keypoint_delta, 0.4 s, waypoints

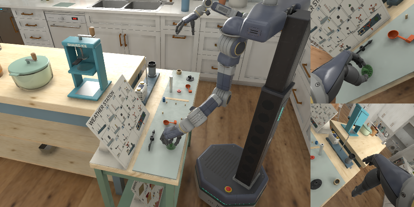R 197 587 1578, -17 99 -3, -97 -17 -20, 96, tips 15 -12 123, 21 106 124, 4 106 125, -13 107 122, -28 104 102. L 61 868 809, 0 100 0, 97 0 -25, 28, tips 15 -25 124, 23 -68 126, 7 -69 125, -10 -40 66, -21 -39 60. Base. Camera 1705, -1 61 80, 100 2 0

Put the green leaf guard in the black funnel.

R500500500 L500500500486500504515500496t500494501i500511500m500509500r500500500l500500500 B500500500
